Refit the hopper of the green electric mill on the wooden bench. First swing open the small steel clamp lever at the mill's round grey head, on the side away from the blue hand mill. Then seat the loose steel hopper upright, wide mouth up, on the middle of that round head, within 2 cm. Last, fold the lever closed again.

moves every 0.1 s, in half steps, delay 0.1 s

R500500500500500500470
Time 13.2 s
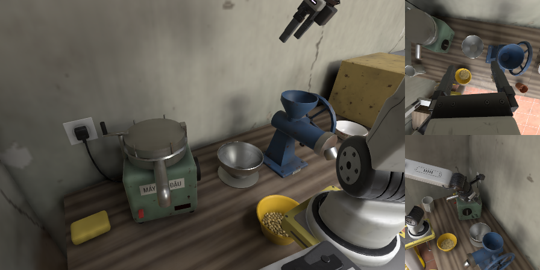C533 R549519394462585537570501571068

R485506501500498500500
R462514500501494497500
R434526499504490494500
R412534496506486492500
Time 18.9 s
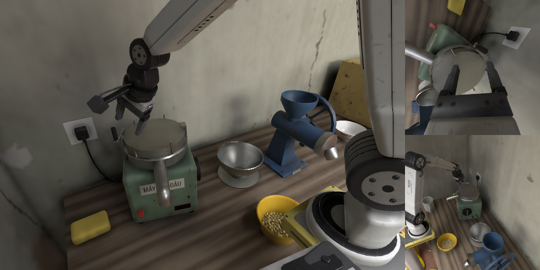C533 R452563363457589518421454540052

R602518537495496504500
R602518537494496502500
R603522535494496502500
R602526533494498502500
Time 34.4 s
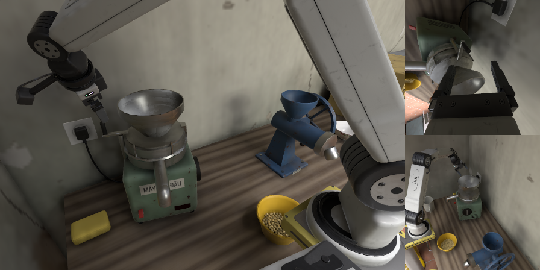C533 R433552366491587549438456565068

R554420486
R550426487
R540444488
R527462493
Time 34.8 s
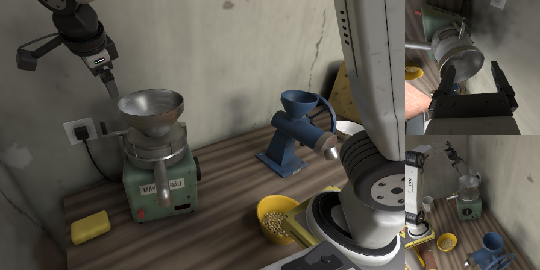C533 R443535362491587549438456565068

R513482495
hold
R500500500
hold
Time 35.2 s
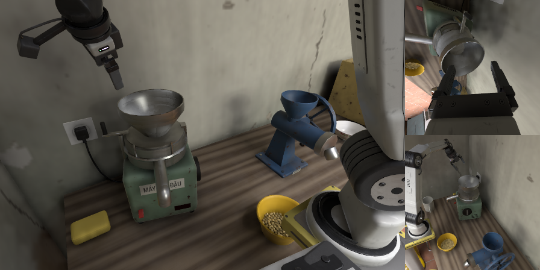C533 R446532362491587549438457565068

hold
hold
hold
hold
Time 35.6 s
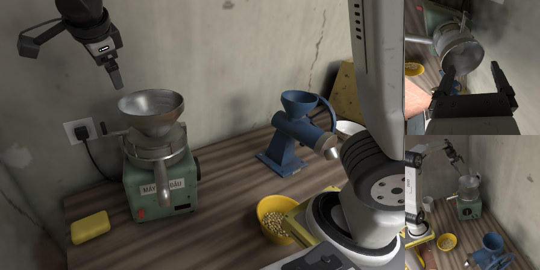C533 R446532362491587549438457565068

hold
hold
hold
hold
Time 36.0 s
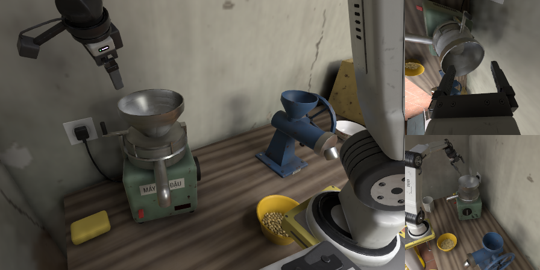C533 R446532362491587549438457565068

done
